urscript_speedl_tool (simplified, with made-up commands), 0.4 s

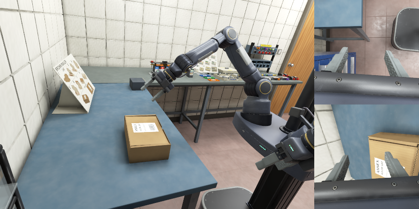R -11 314 791, -68 71 -17, 69 71 17, 70. L 366 334 375, -26 89 37, 95 17 25, 72. Base. Camera 516, 4 42 91, 99 -10 0

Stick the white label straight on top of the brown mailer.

halt
